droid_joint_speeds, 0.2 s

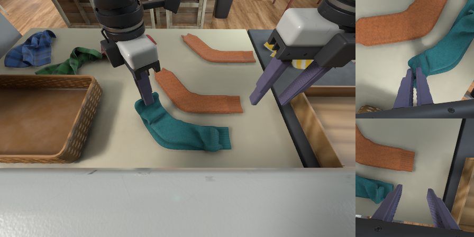R joints 126 54 -103 125 -64 92 -111, 338 -209 891, 0 0 -100, 0 -100 0, 56. L joints 120 29 -106 111 117 -79 19, 371 81 849, -5 -3 -100, -84 -54 6, 7. Torso joints 193. Base. Head 0 60. Camera 137 0 1145, 50 0 -87, 0 -100 0

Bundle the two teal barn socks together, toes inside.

[0.00, 0.00, 0.00, 0.00, 0.00, 0.00, 0.00, 0.56, 0.14, -0.13, 0.05, 0.19, -0.04, 0.01, 0.32, 0.94, 0.000, 0.000, 0.000, 0.00, 0.00, 0.00]
